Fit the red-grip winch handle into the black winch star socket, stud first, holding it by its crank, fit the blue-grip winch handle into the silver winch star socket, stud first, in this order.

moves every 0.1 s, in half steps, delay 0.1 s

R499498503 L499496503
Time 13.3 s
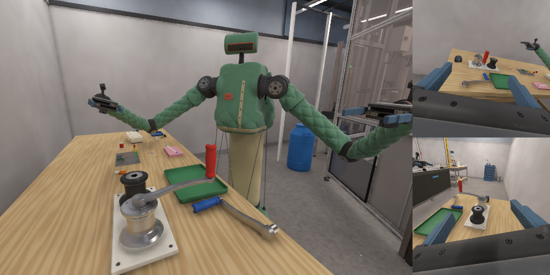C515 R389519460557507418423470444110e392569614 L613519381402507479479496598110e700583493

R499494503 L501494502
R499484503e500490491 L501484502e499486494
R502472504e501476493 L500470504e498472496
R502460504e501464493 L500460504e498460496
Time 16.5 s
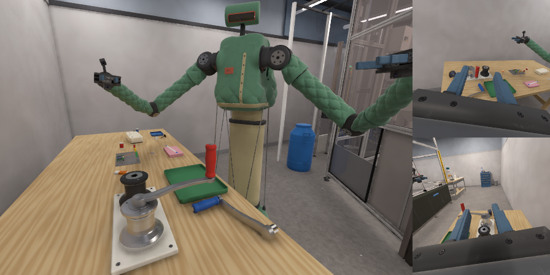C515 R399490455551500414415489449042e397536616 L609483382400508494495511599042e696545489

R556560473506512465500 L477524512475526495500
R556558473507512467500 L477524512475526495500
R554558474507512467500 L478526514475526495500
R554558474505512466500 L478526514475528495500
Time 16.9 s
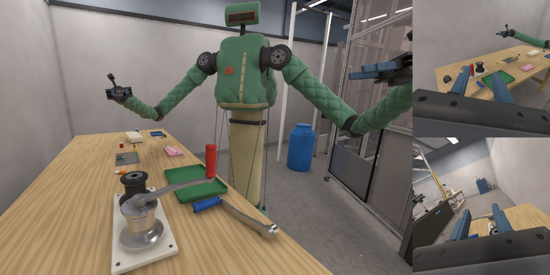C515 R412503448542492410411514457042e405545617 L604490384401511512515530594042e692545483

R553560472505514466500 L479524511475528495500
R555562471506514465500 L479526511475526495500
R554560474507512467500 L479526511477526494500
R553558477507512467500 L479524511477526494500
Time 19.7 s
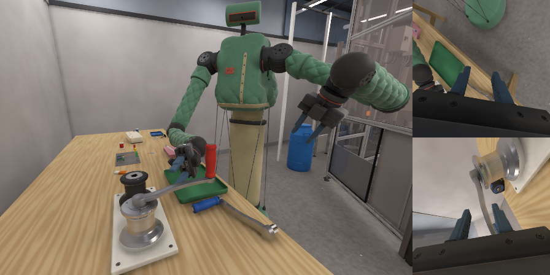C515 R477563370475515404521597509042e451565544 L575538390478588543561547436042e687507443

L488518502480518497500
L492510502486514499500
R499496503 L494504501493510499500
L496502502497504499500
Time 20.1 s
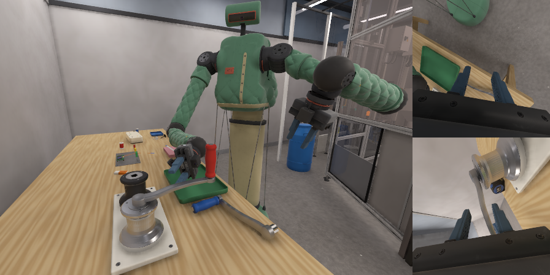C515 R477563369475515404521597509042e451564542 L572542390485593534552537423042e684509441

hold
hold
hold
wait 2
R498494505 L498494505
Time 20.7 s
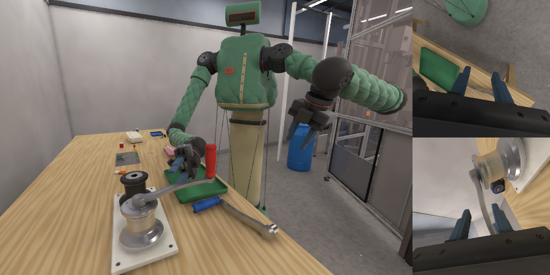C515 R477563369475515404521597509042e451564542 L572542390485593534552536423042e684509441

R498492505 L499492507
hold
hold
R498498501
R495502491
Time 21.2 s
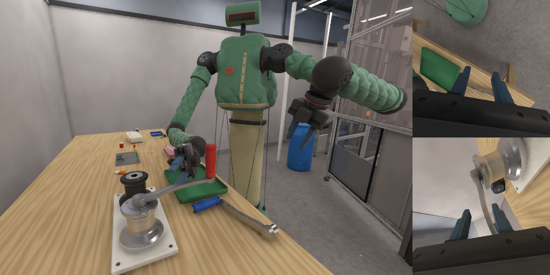C515 R476562370475515404521597509042e451564543 L572542391485593534552536423042e684509441

R492504477
R488506464
R486508456
R488508459
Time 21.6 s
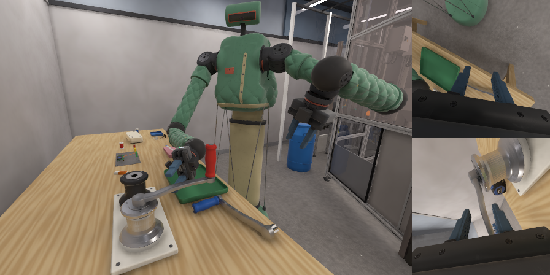C515 R475564364475515404521597509042e453563539 L572542391485593534552536423042e684509441

R489502465
R492498477
R495498487
hold
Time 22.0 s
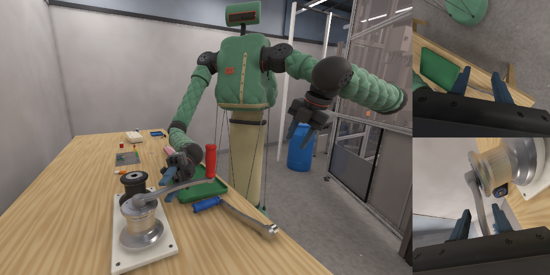C515 R473566356475515404521597509042e456560532 L572542390485593534552536423042e684509441

hold
hold
R499496503500500500460
R499496503500500500460
R499496503500500500460
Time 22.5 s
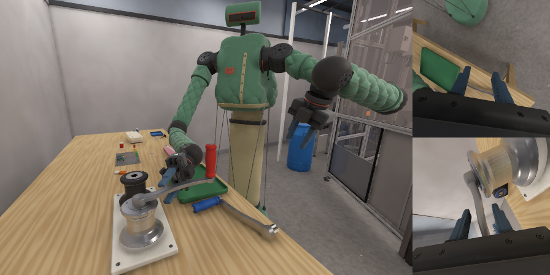C515 R472566355475515404521597509033e456560531 L572542391485593534552536423042e684509441

R499496503500500500477
hold
hold
hold
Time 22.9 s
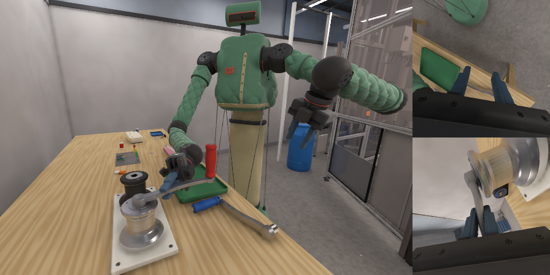C515 R472566355475514404520598509013e456560531 L572542391485593534552536423042e684509441

R499494503
R499488503
R499480503
R499472503
R499462503
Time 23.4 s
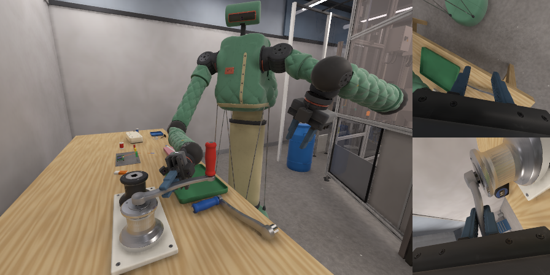C515 R472564355475515404521597510013e455559531 L572542390485593534552536423042e684509441

R497456506499498498500
R493458513499494498500
R487462523500488500500
R480468535500480500500
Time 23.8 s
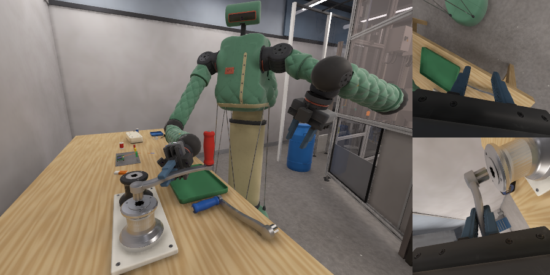C515 R472556357478515404521597510013e451557531 L572542391485593534552536423042e684509441

R474474545499472498500
R469478553501466497500
R467482558502464499500
R465482559502464499500
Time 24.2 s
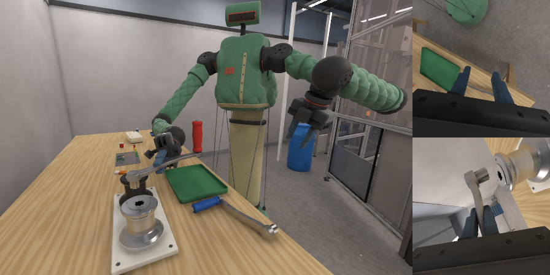C515 R466551366498515401518597515013e430550540 L572541391485593534552536423042e684509442

R466484561502464499500
R466486561502462499500
R465492562502462499500
R463496563502464499500
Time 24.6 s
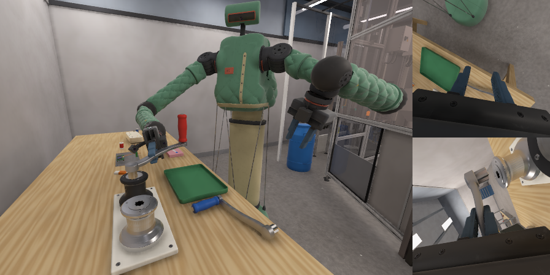C515 R459549379525516404514597520013e406531550 L572542391485593534552536423042e684509442

R466500563502464499500
R464504564502464499500
R464506564504464498500
R464506564504464498500
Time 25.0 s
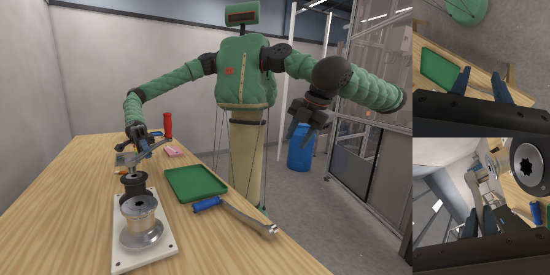C515 R451551394552516416508597524013e387505557 L572542391485593534552536423042e684509442

R465508562502466499500
R470512554502470499500
R475514543502476499500
R484516529502484499500
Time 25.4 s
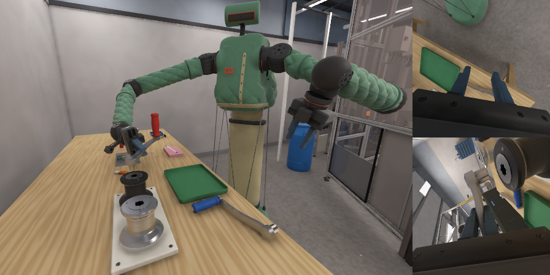C515 R445553404568516428504597525013e383497559 L572542391485593534552536423042e684509442

R491516518501490502500
R497512508
R497504504
hold
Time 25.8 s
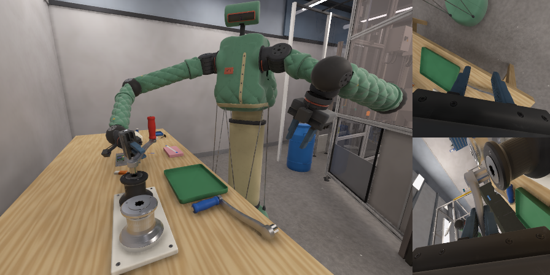C515 R443557407572517433501597526013e383495559 L572542390485593534552536423042e685508442

hold
R499496503502500499500
hold
hold
R502498504499500498500
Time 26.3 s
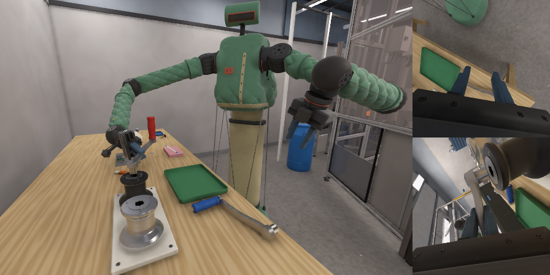C515 R443557407572517433502596527013e383495559 L572542391485593534552536423042e685508442

R502502504
R502506504
R502506504
R502508504
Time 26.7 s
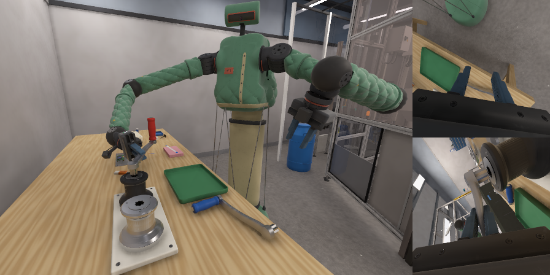C515 R444559407572516433502597526013e384497559 L572542391485593534552536423042e685508442

R499510503
R499508503
R500504504
R500500504
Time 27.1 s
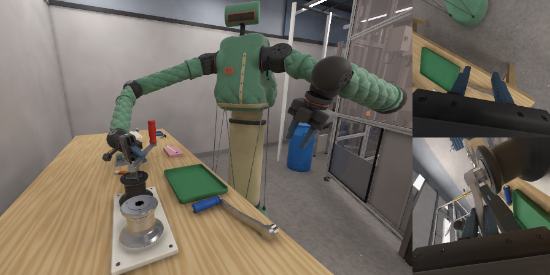C515 R444561407572516433502597526013e384499558 L572542391485593534552536423042e685508442

R500498504499498498500
hold
hold
R502496504
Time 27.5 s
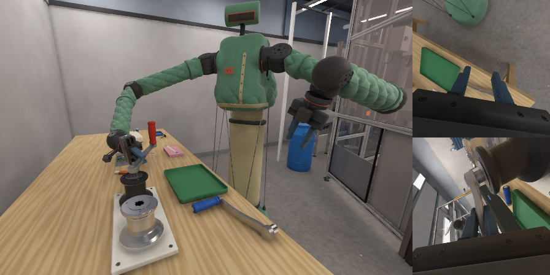C515 R443562407572516433502597525013e385500558 L572542391485593534552536423042e685508442

R501500502
R501506502
R499508503
R499510503
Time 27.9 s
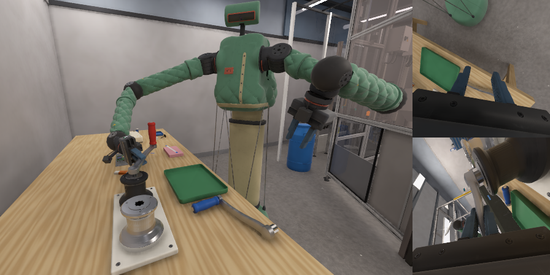C515 R443563407573516433502597525013e385500558 L572542391485593534552536423042e685508442

R501510502
R501508502
R501504502
hold
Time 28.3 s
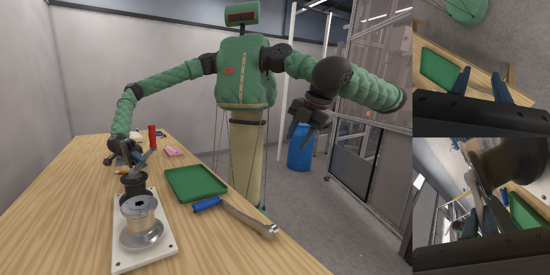C515 R443565407573515433502597525013e386502558 L572542391485593534552536423042e685508442

R501498502503500501500
hold
hold
R501500502502500499529 L495500503497504499500
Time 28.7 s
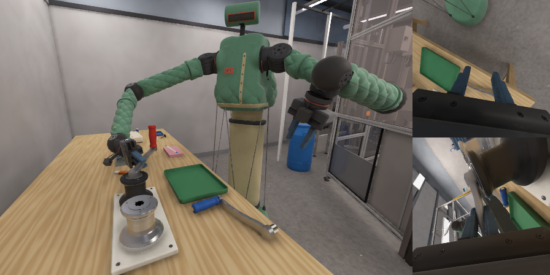C515 R444565407572516433502597524013e386502558 L572542391485593534552536423042e684509442

L488504504495508496500
L480510504495516494500e464500474
R499500503 L471514504494524492500e457492466
L466518504490528489500e446494463
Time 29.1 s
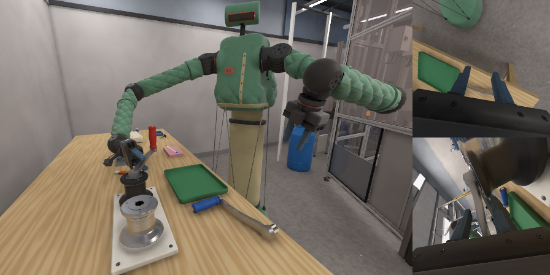C515 R444566407572516433502597525042e386503558 L568544391493595532544531416042e680507438

L460522505489532488500e442490458
R495494507 L460522505488534486500e439486457
R490494515 L459522504486534487500e437484458
R480492522 L457522504487534489500e436486459
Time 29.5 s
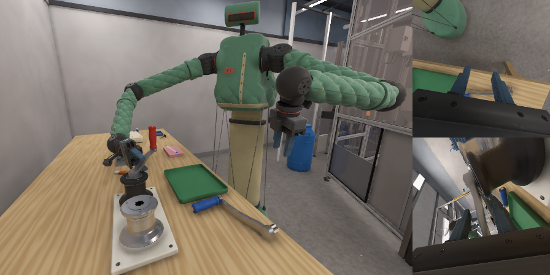C515 R443566407572516433502597525042e386502558 L560550391508597525527522406042e672505432

R472492528 L459522504489534488500e437484461
R467484536 L458522502488534486500e431490464
R462478540 L458520502489532488500e433488467
R457470543 L456522503489534488500e430486467
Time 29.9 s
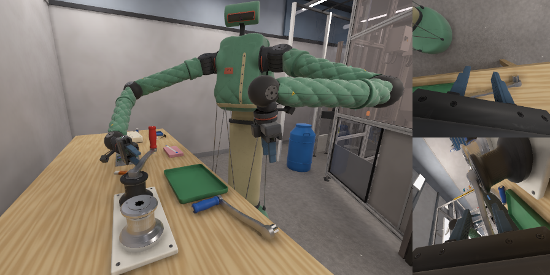C515 R436563413572516433502597525042e383500563 L551555391522597512503512401042e661500424

R456460541 L458520502487534489500e431494473
R461456538 L458522502489534488500e431508480
R468456533 L458522502489534488500e430510483
R477464526 L457524500486534487500
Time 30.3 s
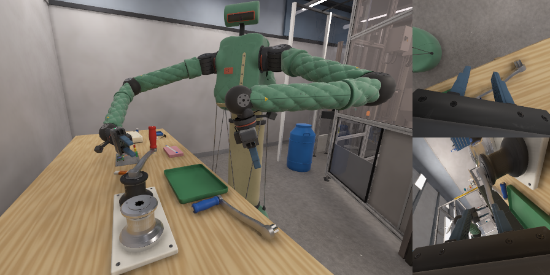C515 R426554423572516433502597525042e377492575 L540562391534594495475504403042e646499418

R488476515 L459522499487532489500
R495488507 L456522498489534488500
L458520497489534488500
R503496501 L457522500489534488500
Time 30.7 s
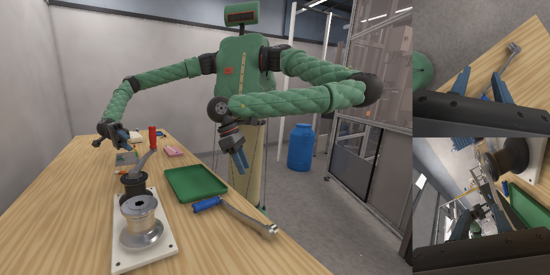C515 R424552424572516433502597525042e376490577 L530567390539589478451500413042e634500415

L455522501489534488500
L455520501489534488500
L459522499487534489500
L463526495488530490500
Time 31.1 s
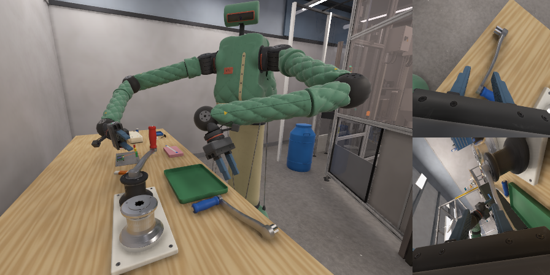C515 R424552425572516433502597525042e376490577 L521572390540584462433499426042e625500414

L472530490491526491500
L487536484494520492500
L499538480495512496500e475506500
L507530483
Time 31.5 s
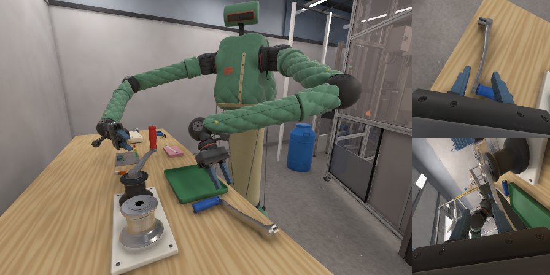C515 R424552425572516433502597525042e376490577 L516580387538578451421500439042e617501414

L510520488500502500500
L506510495
hold
hold
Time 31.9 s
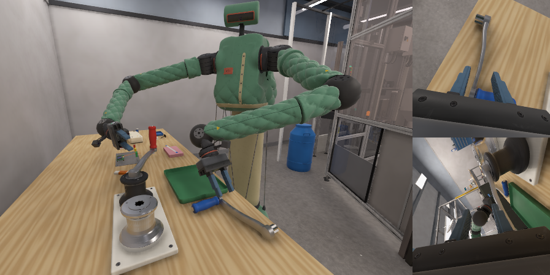C515 R424552425572516433502597525042e376490578 L517584384538578450420500440042e617501414

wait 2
L504498500
R506498499 L506498499
R508498498 L506498499
hold
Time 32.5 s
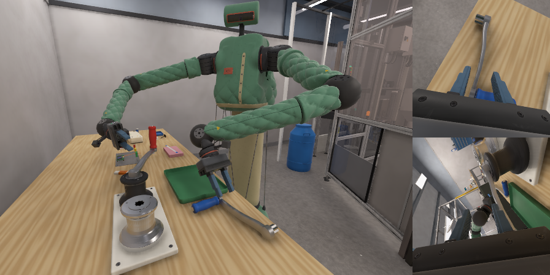C515 R425552424572516433502597525042e376490577 L517584384538578450420500440042e617501414

R503496501
hold
L503498501
L506506495
L512516489
